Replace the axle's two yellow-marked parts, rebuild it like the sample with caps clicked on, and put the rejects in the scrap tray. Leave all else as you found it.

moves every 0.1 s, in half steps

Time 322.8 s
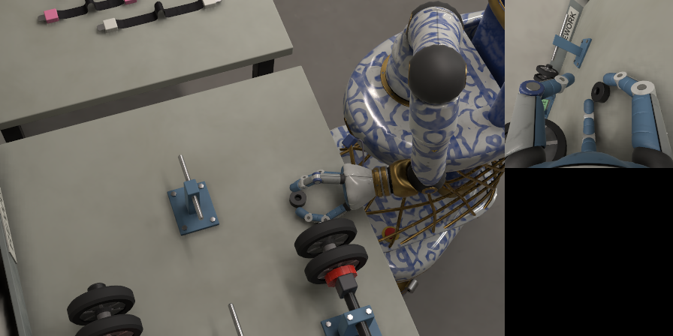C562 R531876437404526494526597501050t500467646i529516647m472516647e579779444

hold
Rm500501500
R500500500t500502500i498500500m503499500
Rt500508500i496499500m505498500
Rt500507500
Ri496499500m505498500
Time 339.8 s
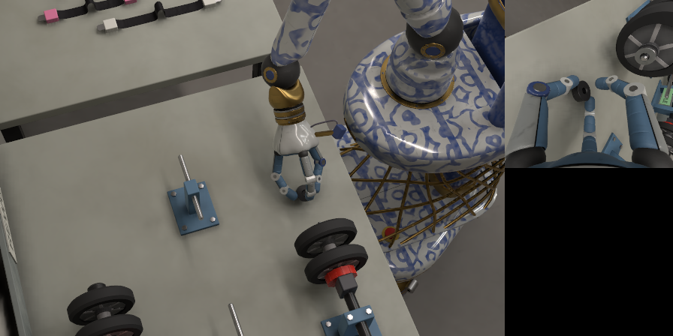C562 R534873437523570433429464439032t500474647i517510644m478514646e551761510

R499500502514500504500
R500500500516500505500
R498498499515500507500
R498498499513500506500
R500500500514500504500
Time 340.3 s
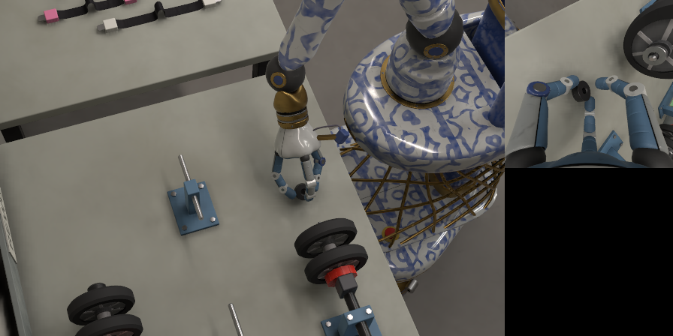C562 R533873438520579442431469434032t500474647i517510644m478514646e557757505

R500500500516500505500
R498498499516500505500
R497498501516500505500
R497500501516500505500
R500500500514500504500
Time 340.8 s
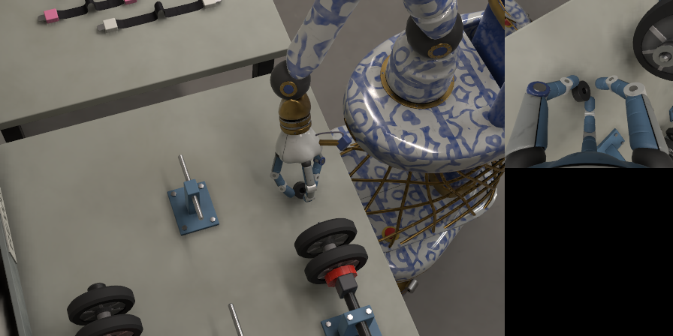C562 R533874438516588454432476430032t500474647i517510644m478514646e562755500

R500500500514500504500
R498500499515500507500
R498500499515500507500
R500502500516500505500
R499502502514500504500
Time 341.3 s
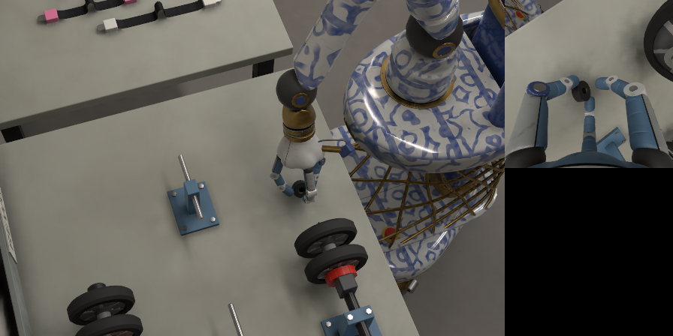C562 R532874438511594467433482428032t500474647i517510644m478514646e565754496

R498500499514500504500
R498500499516500505500
R500502500516500505500
R500502500514500504500
R497502501514500504500
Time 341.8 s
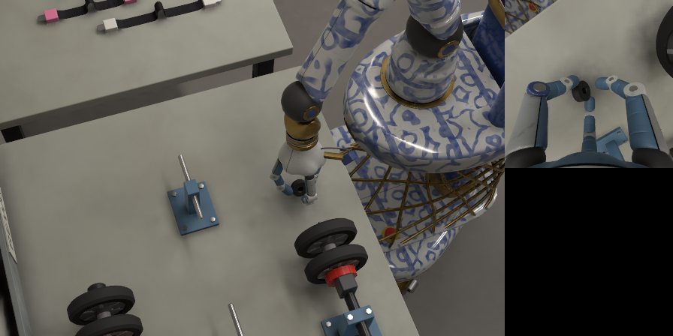C562 R532875439507598479434489426032t500474647i517510644m478514646e567754491

R497502501516500505500
R500502500515500507500
R500502500515500507500
R500502500516500505500
R500502500514500504500
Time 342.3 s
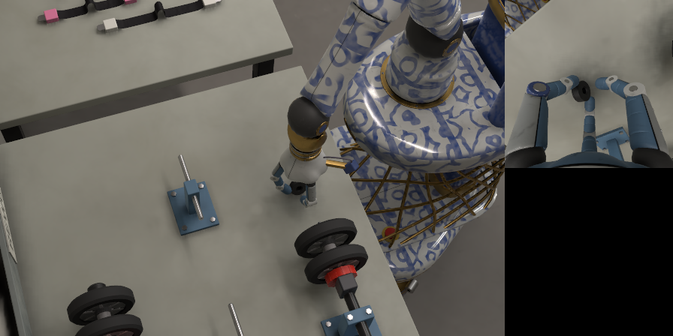C562 R532876439503600493434497425032t500474647i517510644m478514646e569755486

R497502501514500504500
R497502501516500505500
R500502500516500505500
R500502500515500507500
R499502502513500506500
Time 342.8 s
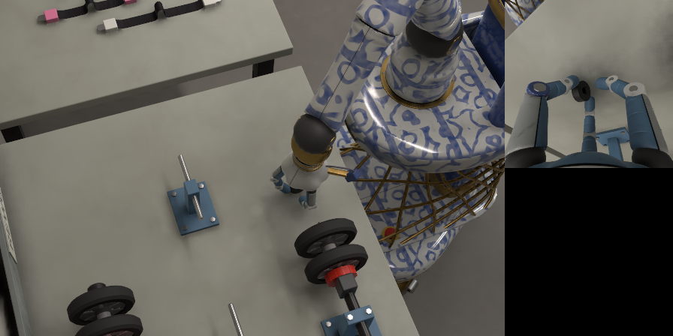C562 R531876440497600507434503425032t500474647i517510644m478514646e570756481

R499504502514500504500
R497504501516500505500
R497502501513500506500
R500500500511500505500
R500500500
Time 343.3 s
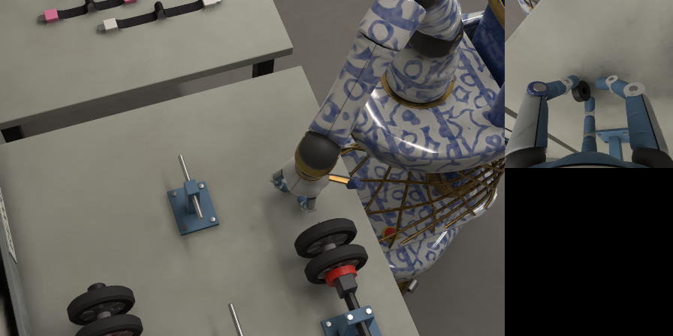C562 R530877440493598518434510425032t500474647i517510644m478514646e570758476

hold
hold
hold
R500504500
R500508500t500504499i501500500m503494498
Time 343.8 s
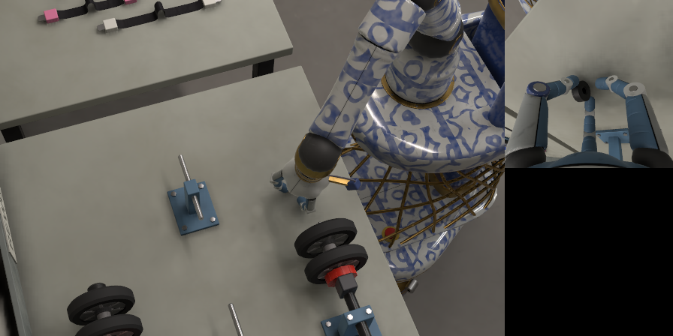C562 R530877440493598519434510425032t500474647i517510644m478514646e570759475

R502508497t500503499i501501501m502495498
R503504495i502501501
R501502494i501500501
R502502492t500504499m504495499
Rt500505498i499499499m505496498
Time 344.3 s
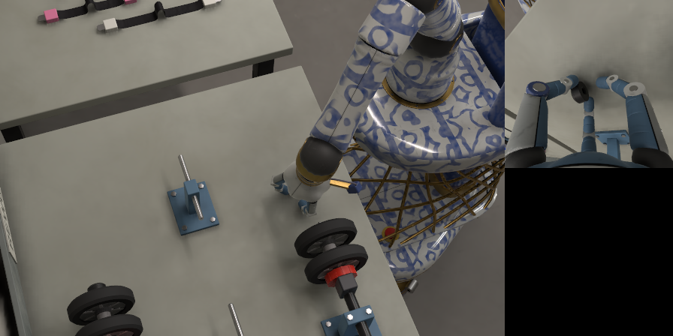C562 R531878439493598519434510425034t500473647i519510645m477513646e569759474

Rt500506498i498499499m506496498
Ri497499499
Rt500506498i498499499m506495498
hold
Rm505495498
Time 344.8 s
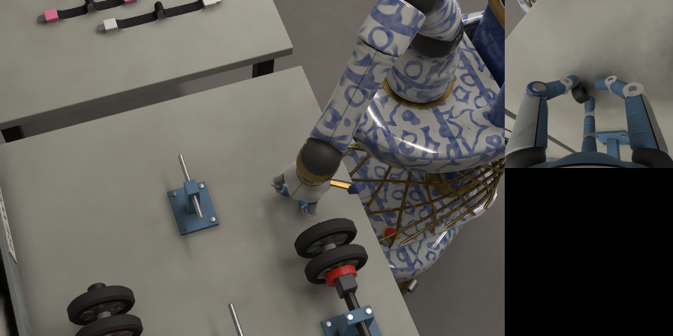C562 R531878438493598519434510425031t500474647i516509644m479514646e569759474

hold
hold
R501500498498500499500
R499500497497500498500
R499500497496500500500t500505499i501501501m503495499
R501500498496500500500t500504499i503502501m501496499
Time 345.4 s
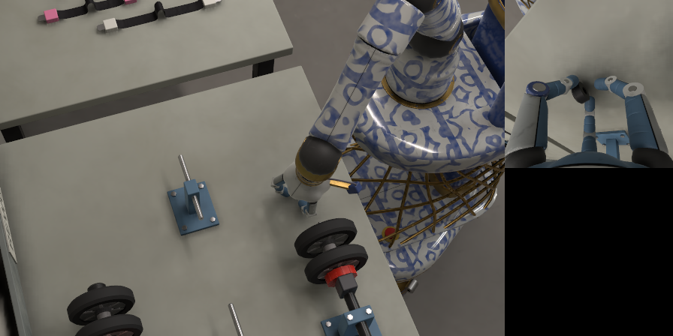C562 R531878438494598517434509425031t500474647i516509644m479514646e569759475

R501502498
R501502498498500499500
R501502498497500498500
hold
R500500500497500498500
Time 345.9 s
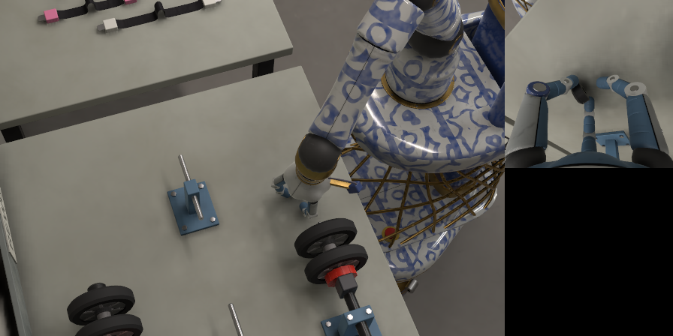C562 R531878437495599515434508425034t500474647i519511645m478514646e569759475

R501500498
R501502498496500500500
hold
R498500499
R499500497497500498500
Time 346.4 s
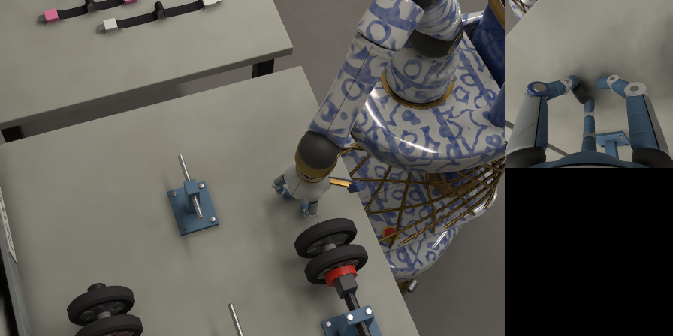C562 R532878437496599512434506425034t500474647i519511645m478514646e569758476

hold
R500502500496500500500
R501502498
R501502498497500498500
Rm502497500
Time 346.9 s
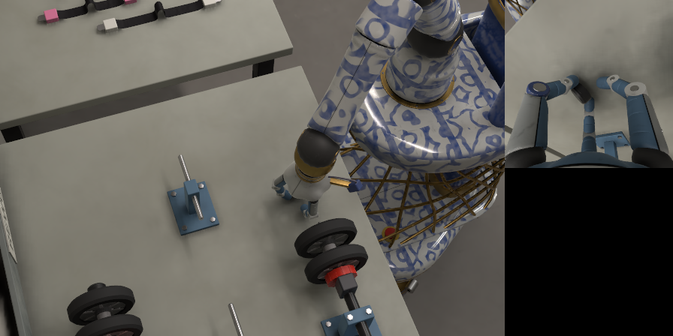C562 R532879436497600509434505425034t500474647i519511645m478514646e568758477

R500500500498500499500
R501500498496500500500
R501502498
R500502500497500498500m504497499
hold
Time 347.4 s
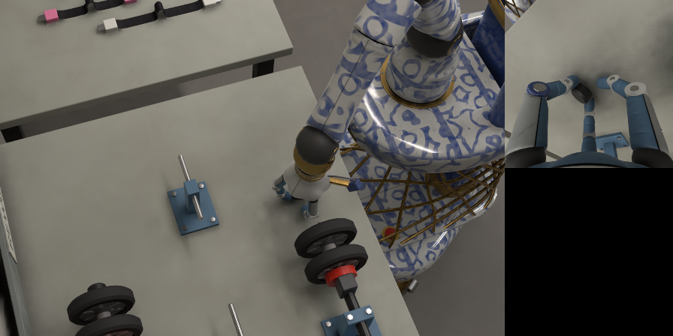C562 R532879436498600506434503425034t500474647i519511645m478514646e568758478

R500502500497500501500
R501502498496500500500
hold
R498502499497500498500
hold
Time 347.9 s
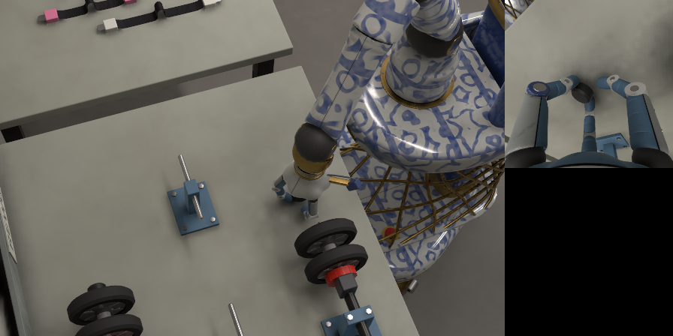C562 R532879436499600504434502425033t500474647i519511645m478514647e568758479

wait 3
R500500500
Rt500502499m502497499
Rt500501500m501499500
Rt500499500m499500500
Rt500499500i501501500m499501500
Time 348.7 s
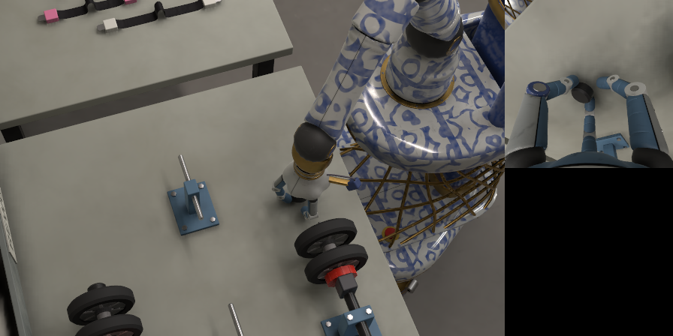C562 R532879436499600503434502425034t500474647i519511645m478515647e567758479

Rt500498500i502501500m498501500
Rt500497500i503502500m497501500
Rt500494500i506503501m494503500
Rt500491500i509505501m491504500
Rt500491500m491504500
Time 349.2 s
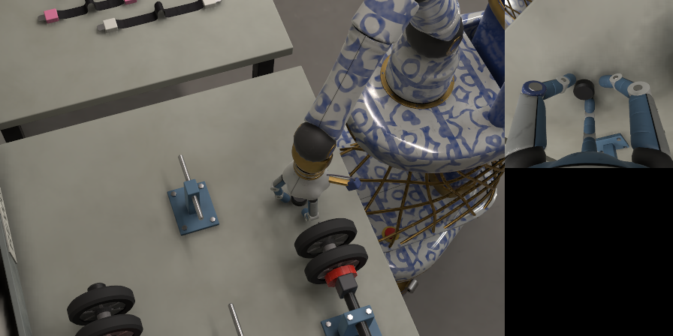C562 R532879436499600503434502425043t500469647i523513645m474517647e567758479

Rt500496500i507504501m492502500
Rt500500499i506503501m498500500
Rt500502500i505503501m501499500
Ri505503502
Rm502499500
Ri504503502
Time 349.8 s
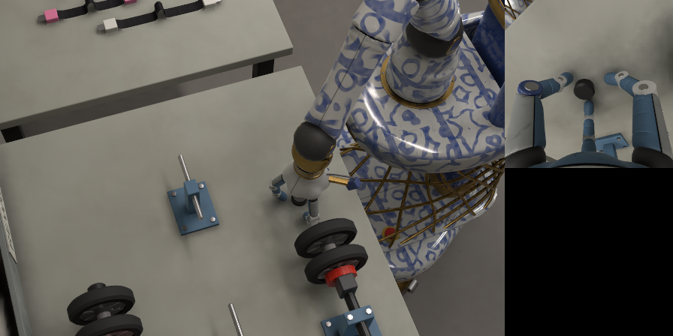C562 R532879436499600503434501425055t500465647i530517646m468518647e567758479

R499502502
R498502508498500499500i504502501
R495504516496500500500i504502501
R496504514496500500500
Ri500500501
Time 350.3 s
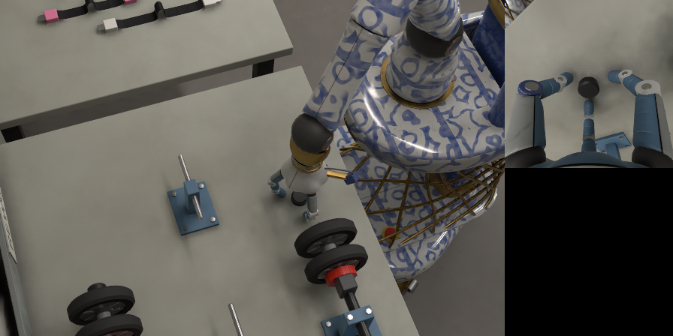C562 R531879438500600499434499425059t500465647i535520647m469518647e567757481

Ri498499500
Rt500503500m502499500
Rt500505500i495497499m504497500
Rt500505500
Rt500505500m504498500
Rt500505500i496498500m504498500
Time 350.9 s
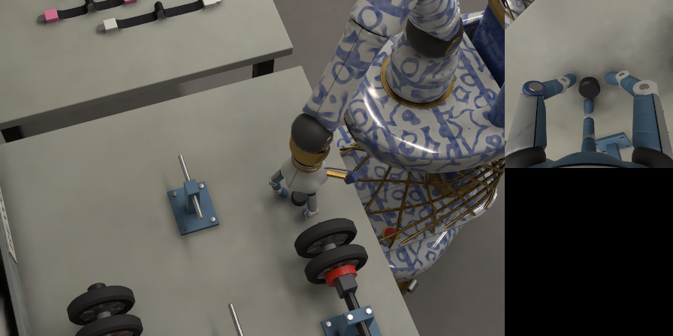C562 R531879438500600500434500425049t500470647i531518646m473515647e567757481

Rt500505500i496498500m504498500
Rt500505500i496498500m504498500
Rt500505500i496498500m504498500
Rt500505500i496498500m504498500
Rt500505500i496498500m504498500
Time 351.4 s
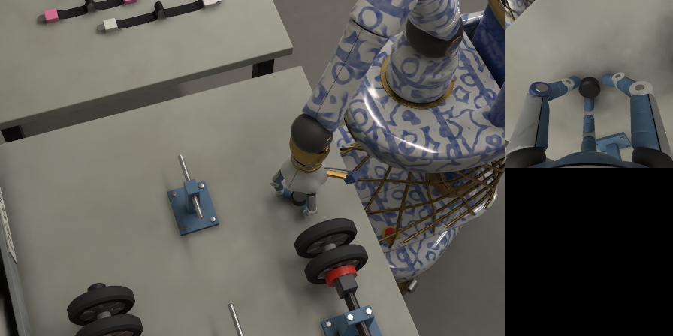C562 R531879438500600500434500425036t500477647i526515646m478513647e567757481

Rt500505500i496498500m504498500
Rt500505500i496498500m504497500
Rt500505500i496498500m504497500
R498502499t500501500i499499500m501499500
Rt500518491i478487489m522487487
Rt500533477i461477469m539477466
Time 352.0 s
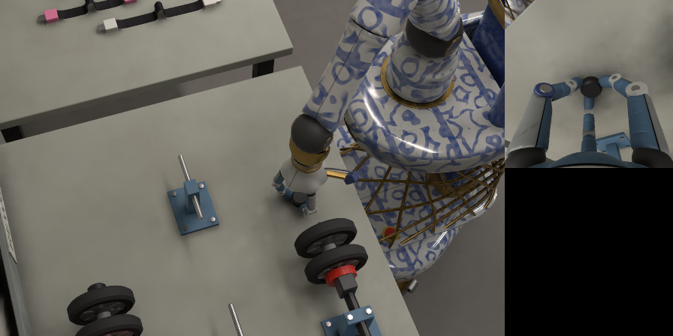C562 R531879438500600500434500425027t500481646i521513646m482511646e567757481

Rt500542465i453472450m547473447
Rt500540467i454473452m546473449
hold
Rt500538470
hold
R500496500
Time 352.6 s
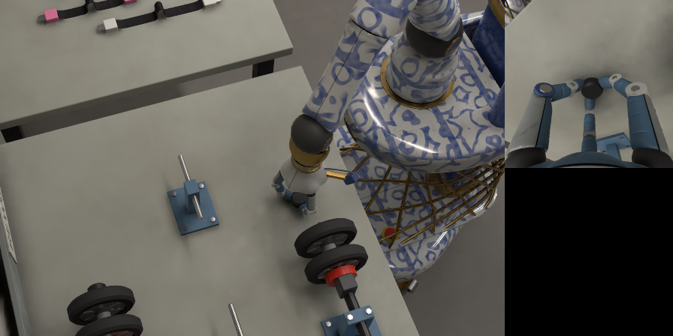C562 R531880438500600500434500425025t500484645i521513645m483512646e567757481

R500484500
R500472500497500498500
R500470500489500495500
R501476498479500492500
R502484497471500489500
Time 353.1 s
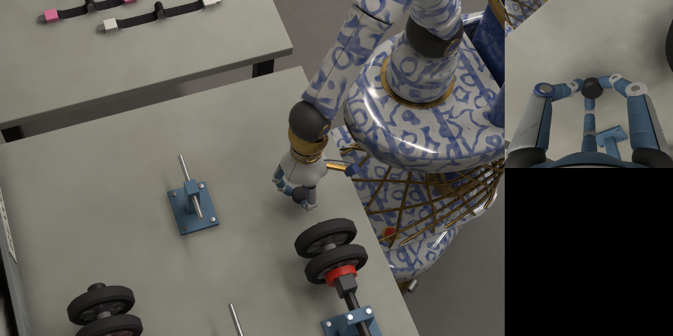C562 R531874437502600494434497425025t500484645i521513645m483512646e569755487

R503488495467500489500
R502490492464500490500
R504490490463500487500
R502492489463500487500
R503494488463500487500
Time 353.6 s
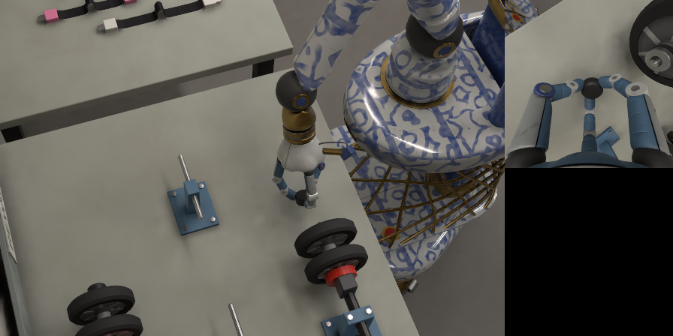C562 R533871434513591461433479429025t500484645i521513645m483512646e566754496

R505494489462500489500
R504492490462500489500t500537471i453473452
R502492489463498487500
R503492488463498487500
R502492489462500489500
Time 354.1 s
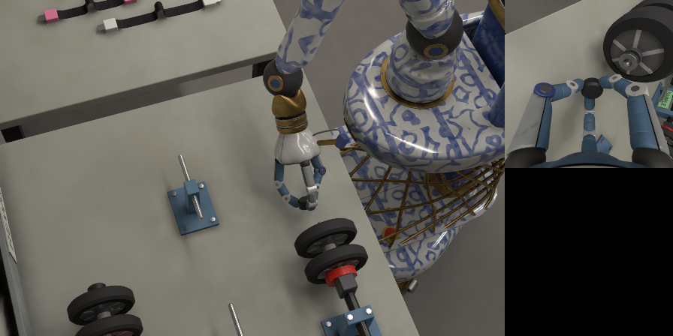C562 R534868431522573436430466437025t500484645i520513645m482512646e555758506

R504492490462500489500
R502492489462500489500
R502492489463500487500
R504490490465500488500
R504492490464500490500
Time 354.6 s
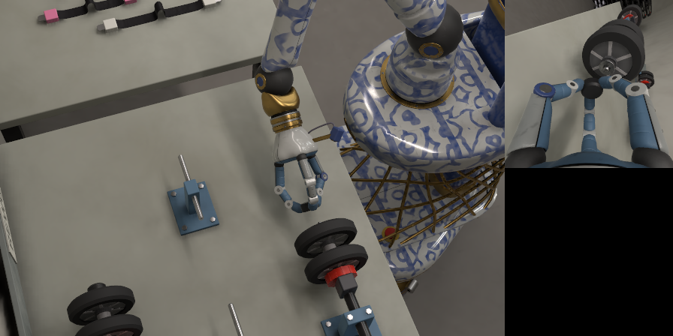C562 R535865427529542414425455452025t500484645i520513645m482511646e540769516

R505492489462500489500e444560529
R503494488463500487500
R504494486465500488500
R505496484467500489500
R508498484475500491500
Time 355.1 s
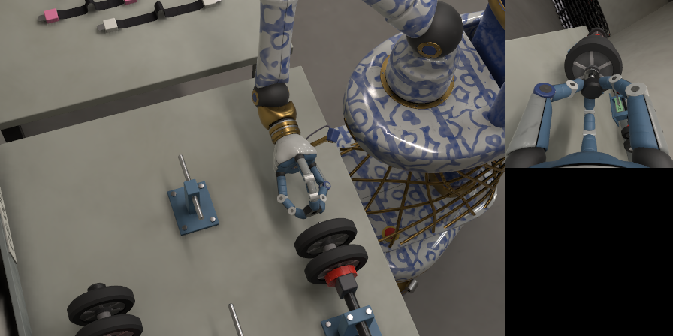C562 R536862423532508406419450468025t500484645i520513645m482511646e526787523

R506500483484500495500
R505500489492500498500
hold
hold
R506502499
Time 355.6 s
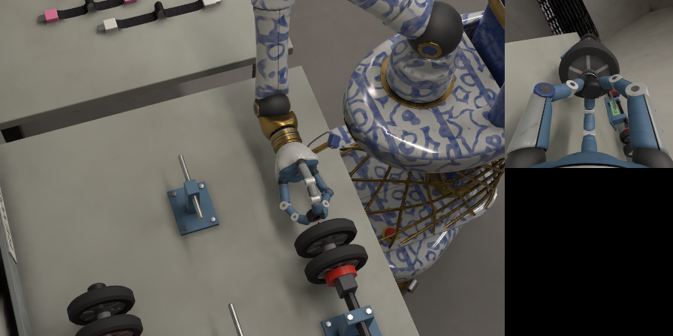C562 R537862420532500405418450472025t500484645i520513645m482511646e523793523

R510504495
R508504491
R506502490
R505500489
R505498489
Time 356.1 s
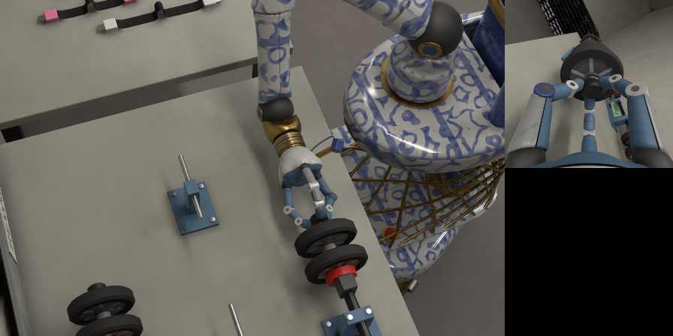C562 R539863418532500405418450472025t500484645i520513645m482511646e522794522

hold
Rt500537472m546472448
hold
hold
R504500493
R506500487
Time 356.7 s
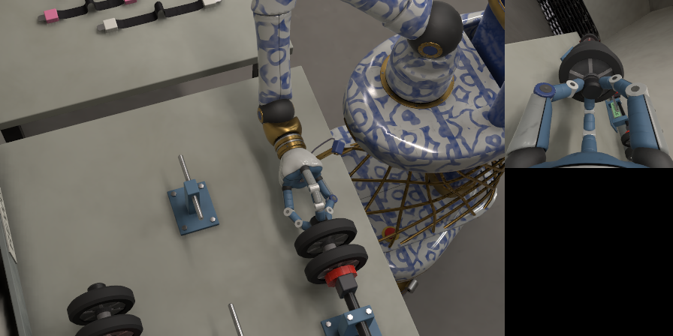C562 R539862417532500405418450472025t500484645i520514645m482511646e522794521

R507500485
R506500490
R506500490m546473449
hold
hold
R507500485
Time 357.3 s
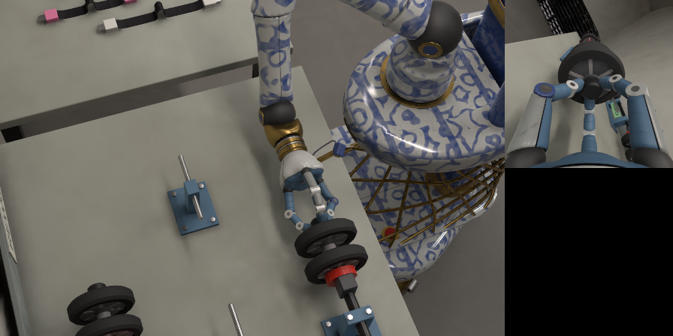C562 R539863416532500405418450473025t500484645i520514645m482511645e521794520

R510500480
R510500476t500538469i455472454m545472451
R511500474
hold
hold
R512500472
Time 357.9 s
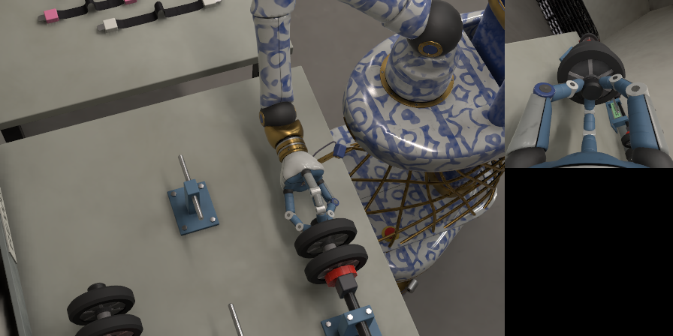C562 R539863415531500405418450473025t500484644i520513645m483511645e521795520

R514500466
hold
hold
R516500463
R516500458
hold
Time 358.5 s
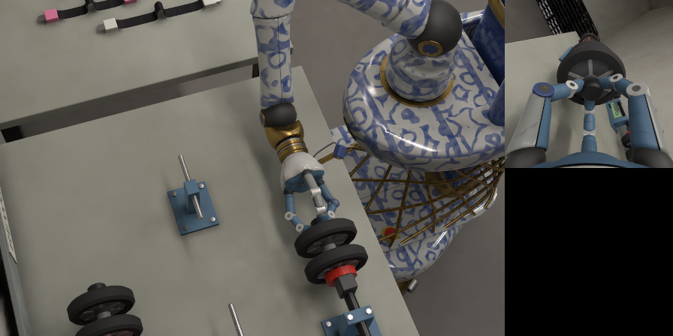C562 R539863415531500405417450473025t500484644i521513644m483511644e521795520

Rt500538471i455472457m545473454
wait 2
R512500472
R508498486
R507498497
R504500505
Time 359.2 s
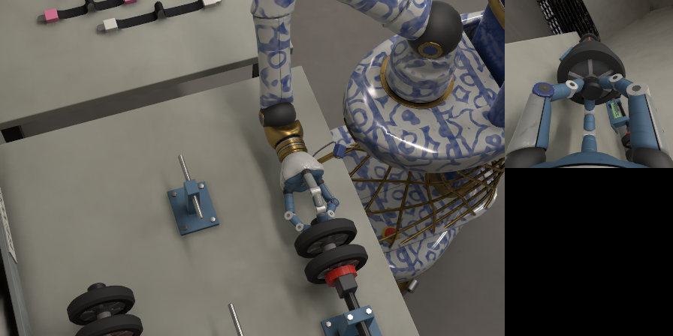C562 R539862415532500405418450473025t500484644i521513644m483512644e521794520

R504500505
Ri454472455m545472452
hold
hold
R502500504
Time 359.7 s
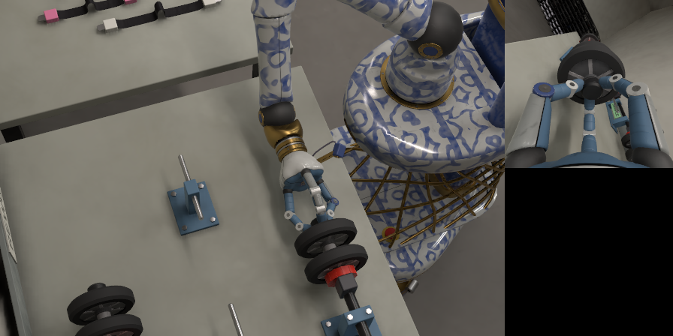C562 R539862416532500405418450473025t500484644i521513644m482511645e521794520

hold
hold
R501500506
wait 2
R501500503
R502500501t500531479i462477469m538477467
Rt500512494i485491493m516491492
Rt500499500i500500501m500500501
Rt500499500i501500500m499500500
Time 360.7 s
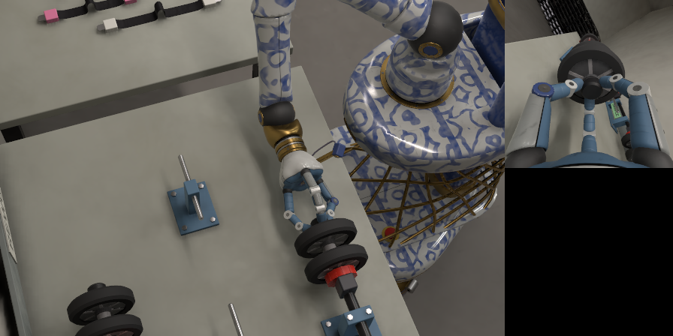C562 R539862416532500405418450472029t500482645i522514645m481512646e521794520

Rt500498500i501500500m499500500
Rt500498499i501500499m499500499
Rt500492500i504502500m496502500
Rt500487501i511505500m489505500
Rt500487502i511505501m488506501
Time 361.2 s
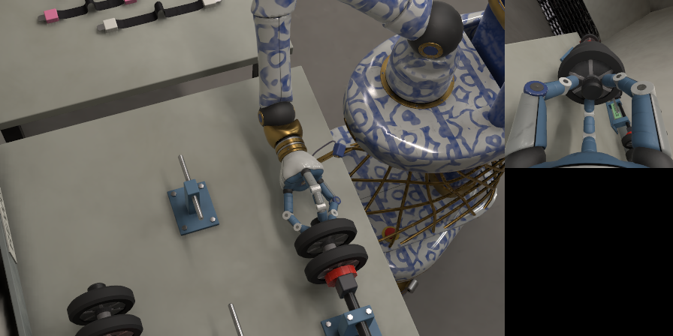C562 R539863416532500405418450472046t500471645i529517645m474515646e521794520

Ri506503501m492504501
Rt500496501i501500501m497501501
Ri498499501
Rt500499500
hold
Rt500499500
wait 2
R496500518
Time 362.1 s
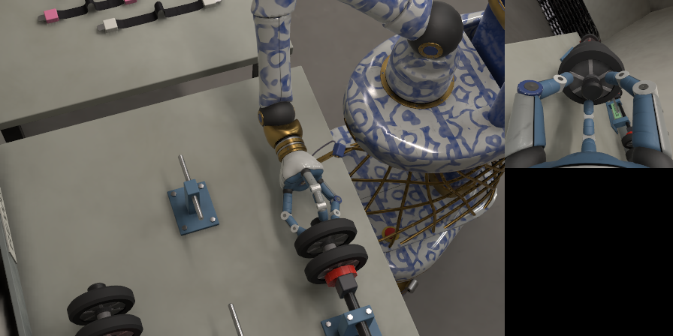C562 R539863416532500405418450472056t500465646i531518647m469518647e521794520

R489500538
R484498549
R483494551t500497500i502501500m498502500
R488482539t500491500i507504500m493504500
R494466522t500486500i512507500m488507500
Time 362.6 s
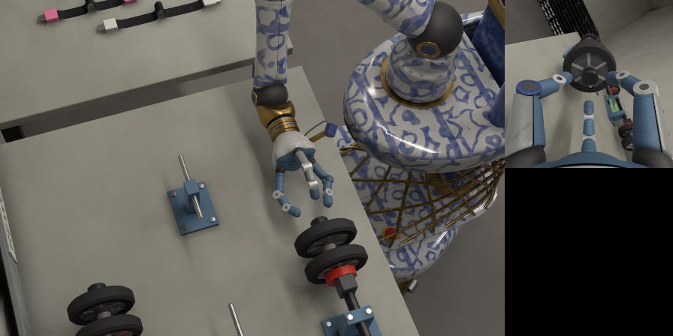C562 R535861427532500405418450472060t500462646i533519647m467519647e525790527

R496444514t500484500i514508500m486508500
R496428514
R496436514
R495456511
R496478507
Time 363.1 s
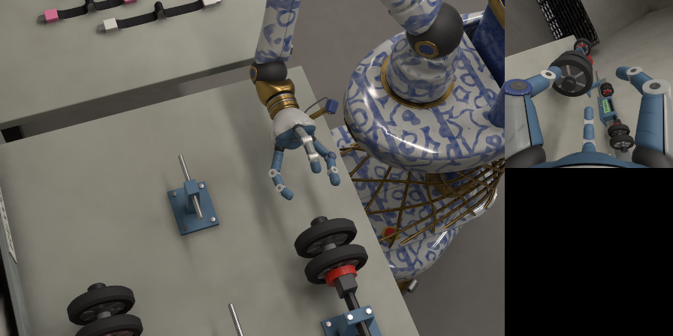C562 R534846431532501405418450472091t500446646i546527647m454527647e536776528

hold
hold
hold
hold
R500498500
hold
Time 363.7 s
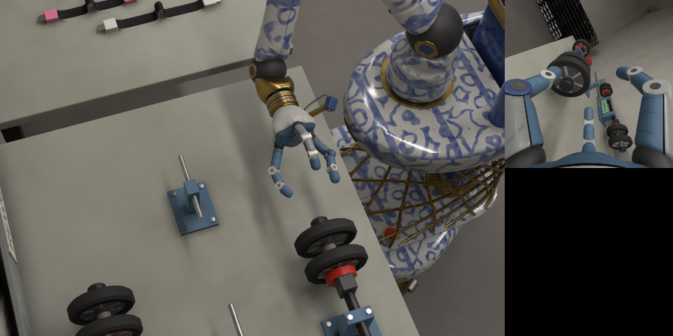C562 R534845431532500405418450472092t500446646i546527647m454527647e536776528

hold
hold
hold
hold
hold
